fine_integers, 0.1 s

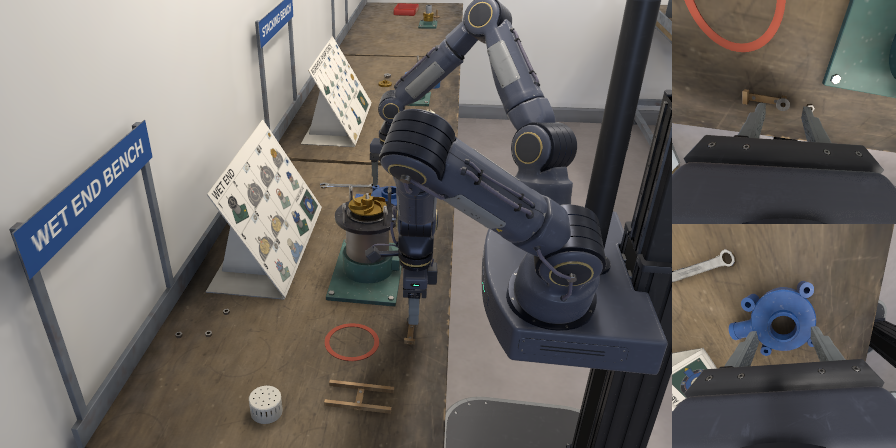R 423 -407 80, 0 0 -100, -99 10 0, 76. L 321 89 40, 0 0 -100, 8 -100 0, 52. Base. Camera 269 1134 888, 17 -84 -52, -98 -18 -3
42284,-40699,8041,-21038,23294,47,7598,32063,8866,3995,31376,1329,-61,5224,0,0,0

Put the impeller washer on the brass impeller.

42286,-40693,8045,-21040,23297,43,7598,32139,8950,3863,31384,1335,-72,4024,15,-10,-5
